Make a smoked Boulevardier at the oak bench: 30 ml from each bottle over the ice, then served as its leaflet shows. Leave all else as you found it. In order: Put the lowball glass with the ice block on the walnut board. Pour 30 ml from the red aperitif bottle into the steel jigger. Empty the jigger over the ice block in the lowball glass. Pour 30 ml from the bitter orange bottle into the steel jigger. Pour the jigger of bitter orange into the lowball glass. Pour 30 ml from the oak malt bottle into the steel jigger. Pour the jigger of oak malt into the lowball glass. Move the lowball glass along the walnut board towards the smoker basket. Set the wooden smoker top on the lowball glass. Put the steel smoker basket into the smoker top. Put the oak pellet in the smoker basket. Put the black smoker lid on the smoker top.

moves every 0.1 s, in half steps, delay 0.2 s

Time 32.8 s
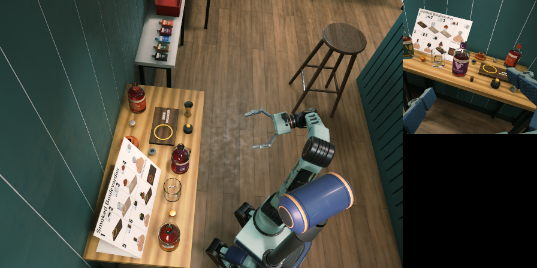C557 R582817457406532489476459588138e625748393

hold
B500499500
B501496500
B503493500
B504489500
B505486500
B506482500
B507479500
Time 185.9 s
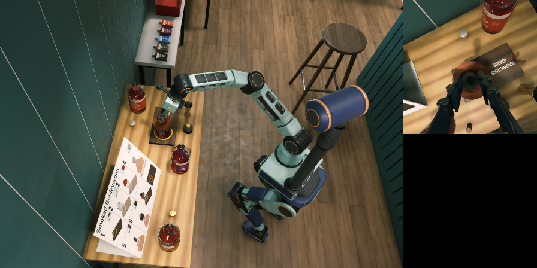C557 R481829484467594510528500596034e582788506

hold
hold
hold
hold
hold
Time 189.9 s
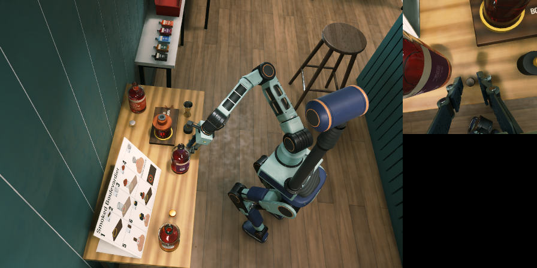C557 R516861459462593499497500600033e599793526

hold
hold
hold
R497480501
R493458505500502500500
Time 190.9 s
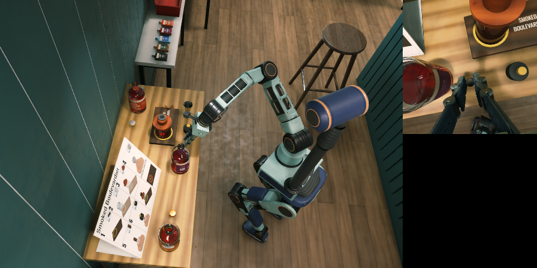C557 R510846464463593502505500600017e600788523

R452416532502520501500e481472461
R454420533501518503500
R457428532501516503500
R467442526502514501500
R476460517502510501500
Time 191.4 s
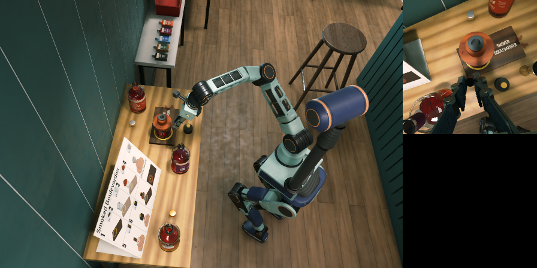C557 R497824474464593508522500598017e594782514

R488480510
R498494504
hold
hold
R487502507
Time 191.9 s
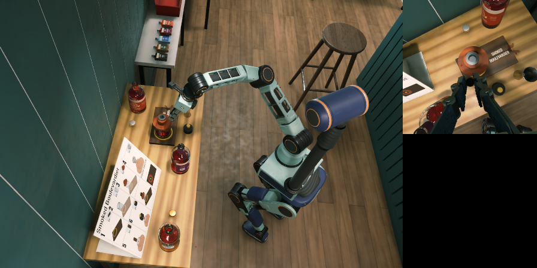C557 R493816477464593511527500596017e592779508

R472506515
R461510520
R456510525
R457508523499500502500
R462510521
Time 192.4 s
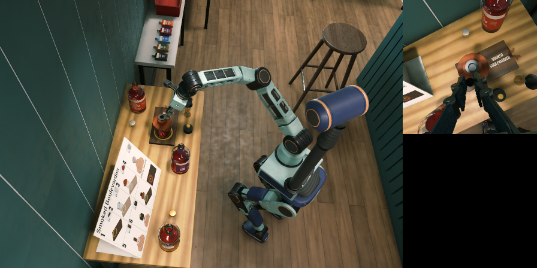C557 R487818481465593510527500596017e588781506

R477514515
R491516504
R497516501
R500516500
R500510500
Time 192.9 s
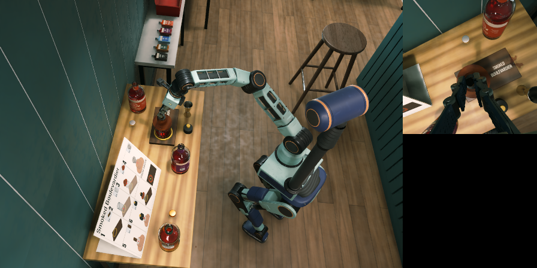C557 R480821484464593510528500596017e583785504

R500504500
R500500500
hold
R500500500
R500506500
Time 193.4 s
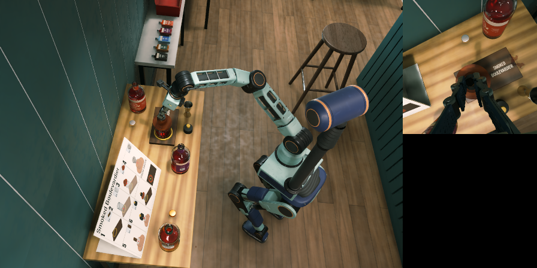C557 R480823485464593510528500596017e584785505

R500514500e498510508
R500516500e498512508
R500516500
hold
R500504500500500500527
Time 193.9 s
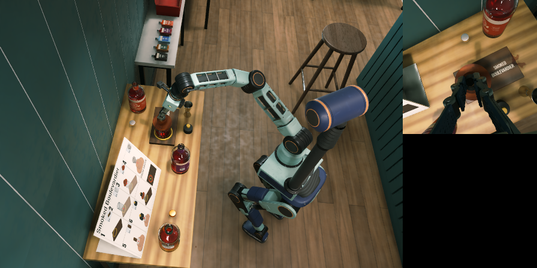C557 R480826484464593510528500596017e583787506

R500500500
hold
hold
hold
hold
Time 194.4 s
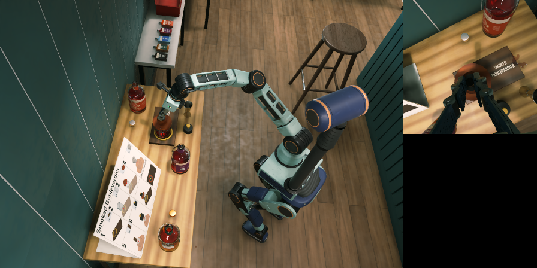C557 R480827484464593510528500596019e583787507

hold
hold
hold
hold
R507482499
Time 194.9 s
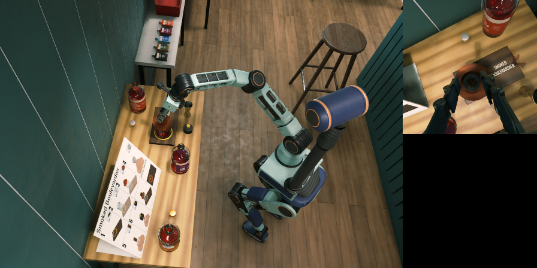C557 R480827484464593510528500596044e583787507

R519466498500502500500
R541482503501504503500
R563514509502504505532
R581538517504504506500
R592550518504506506500e586494569
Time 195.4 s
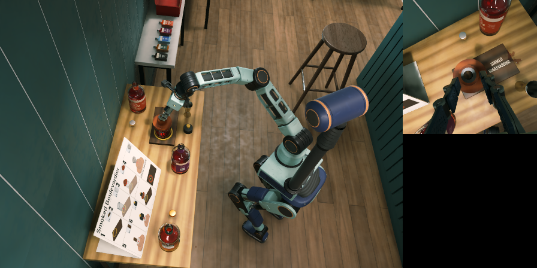C557 R486823485463592512529500596044e587784508

R592560518501506507500e585502563
R586566517501506507500e581506552
R578570515502506505500e569508542
R568570512502506505500e555510533
R545560509501506503500
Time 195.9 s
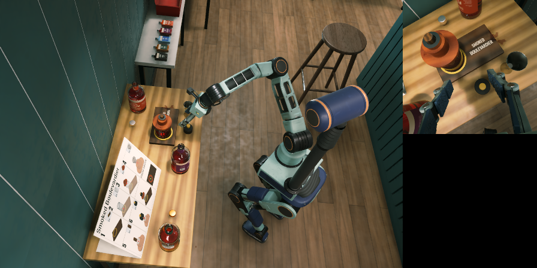C557 R510839489455588517535500594076e611783526

R525546504502504501500
R509524500
hold
R500500500498500499500
hold
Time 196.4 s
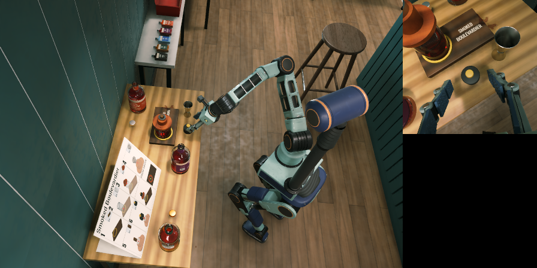C557 R519850490453586520538499593076e620784531

R499502502
R492518503
R484534505
R480546508e478522507
R480550508e478526509
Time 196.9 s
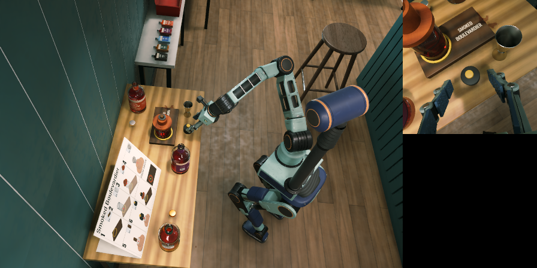C557 R518853491454587519538500593076e619785531

R483546507
R486536506
R494520504
hold
R500500500
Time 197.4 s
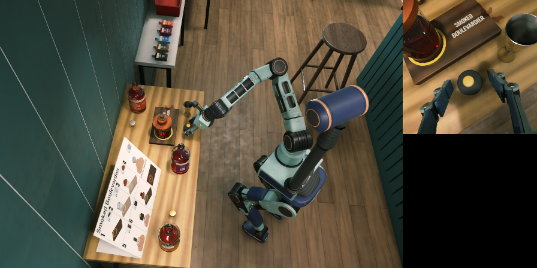C557 R513865493454587519538500593076e614790532

R500500500500500500460
R500500500500500500460
R500498500500500500460
R500498500500500500460
R500500500500500500460
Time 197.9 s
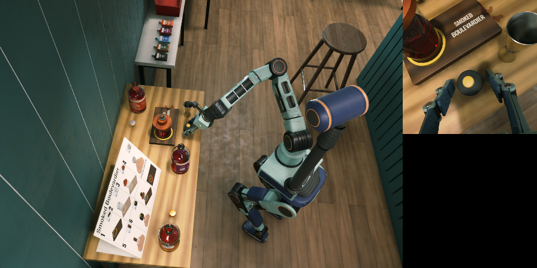C557 R513865493454587519538500593064e613791532

R500500500500500500490
R500500500500500500490
R500500500500500500490
hold
hold
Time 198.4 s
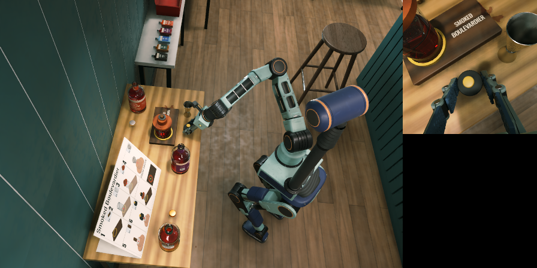C557 R513865493454587519538500593048e613791532

hold
hold
R500482500
R498458499
R496432498500498500500e509482491
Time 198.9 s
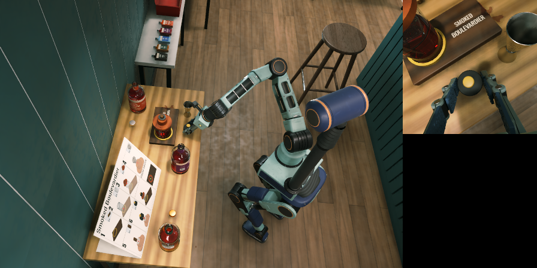C557 R513865493454587519538500593048e613791532

R493416496500496500500e507480490
R487408495500496500500e501476485
R479404494500496500500e493474478
R470406489500494500500e482476473
R459410484502494501500e471478469
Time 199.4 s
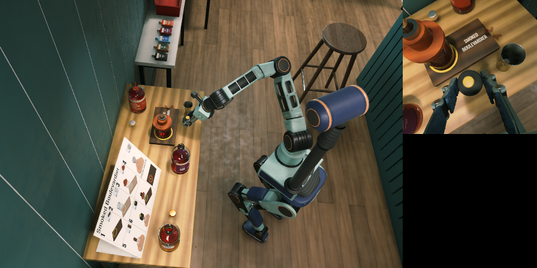C557 R512846492453587518536500593048e615785530

R445420481502494501500
R433432477501494503500
R425452475501496503500
R422470476501496503500
R435486478
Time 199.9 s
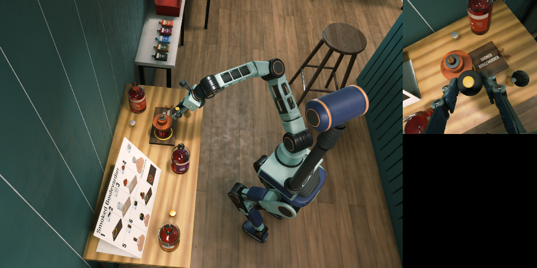C557 R497822487453587515530500595048e605780520

R454496485501498503500
R476498494
hold
hold
hold
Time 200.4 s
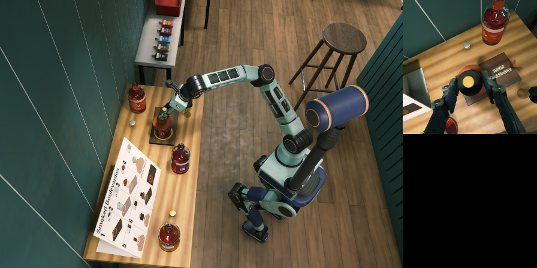C557 R484819483452587515528499596048e593781511

R489506504
R479512505
R482520504
R489524504e492518507
R496524503
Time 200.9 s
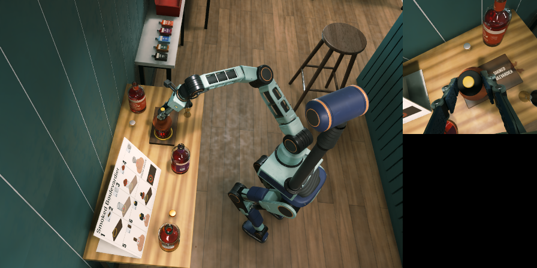C557 R481821484452587514528500596048e591782510

R500522500
R502518501
R500518500
hold
hold
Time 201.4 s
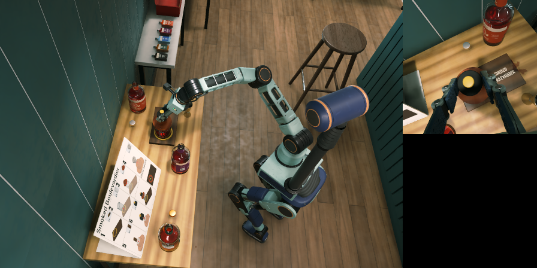C557 R481825485451586515528499596048e591785512

hold
R498506499496500498500
R498498499
R497492501
R499486502
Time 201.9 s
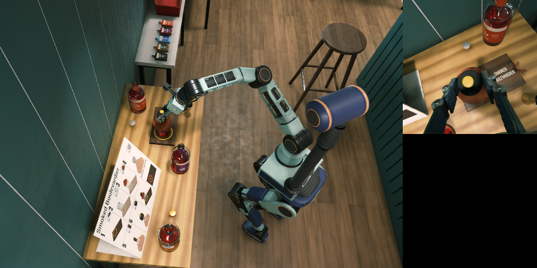C557 R480826484452586515528499596048e591785512

R501488498
hold
hold
hold
R501508503
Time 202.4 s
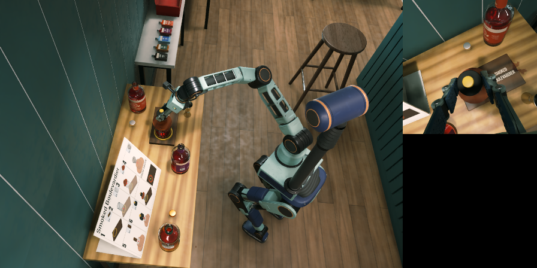C557 R480824484452586514528500596048e590784511

R500516504
R500520504
R500518500
R500512500
hold
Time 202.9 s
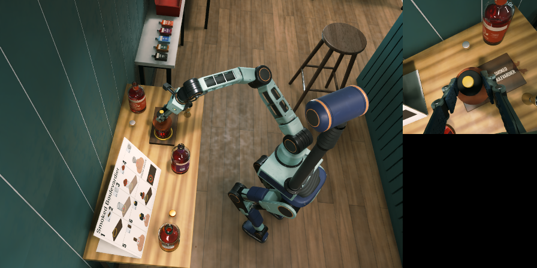C557 R480827485452586514528500596048e591785512

hold
R500502500501500498528
hold
R500500500500500500500
hold
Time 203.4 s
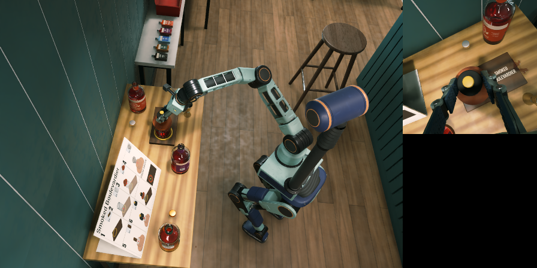C557 R480828485452587514528500596054e591785513

hold
hold
hold
hold
R508482497
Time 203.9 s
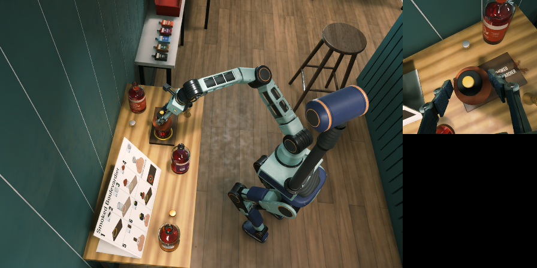C557 R480828485452587514528500596076e591785513

R518462496
R538450492
R556446491500500500540e538472508
R574446491500500500540e553470516
R586450490501500498540e562468516
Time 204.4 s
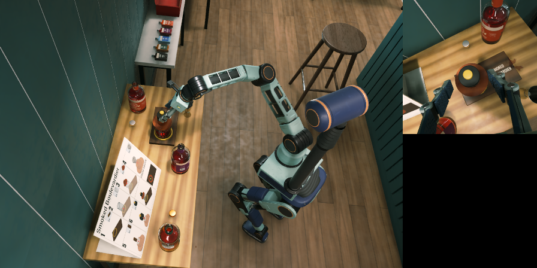C557 R486819484452586514528500596076e594782512

R589454489501500498540e563470514
R581458490499500497540
R563466491499500497529
R543478495
R521490497
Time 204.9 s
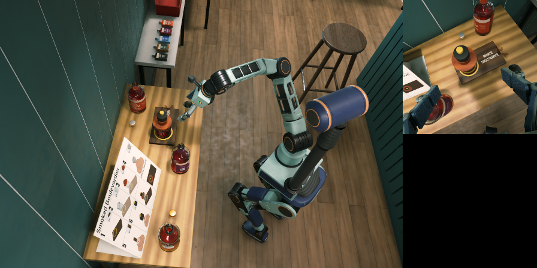C557 R508806481451586514528500596130e610774517

hold
hold
hold
hold
hold
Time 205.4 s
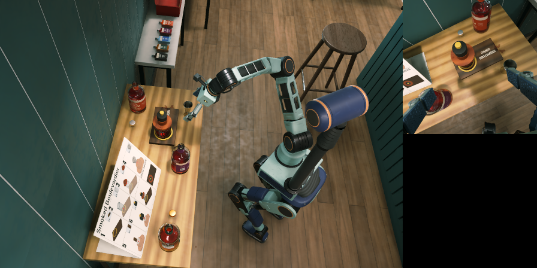C557 R512804480452587514528500596138e614772517

hold
hold
hold
hold
hold
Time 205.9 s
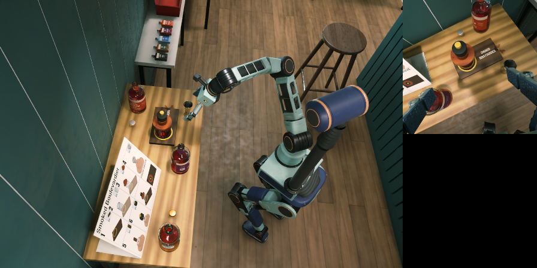C557 R512804480452587514528500596138e614772517

hold
hold
hold
hold
hold
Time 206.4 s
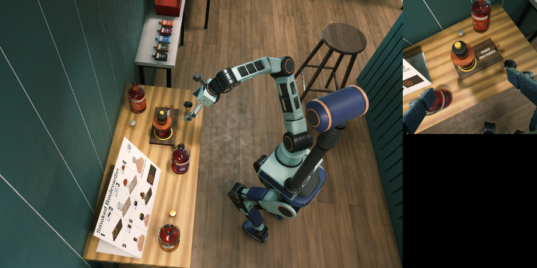C557 R512804480452587514528500596138e614772517

hold
hold
hold
hold
hold
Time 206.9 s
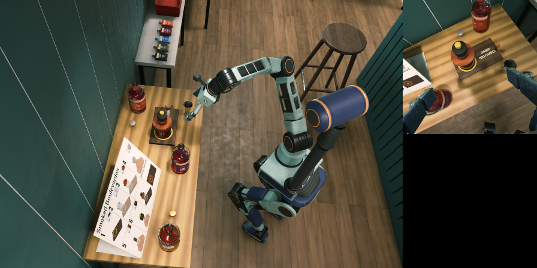C557 R512804480452587514528500596138e614772517

done
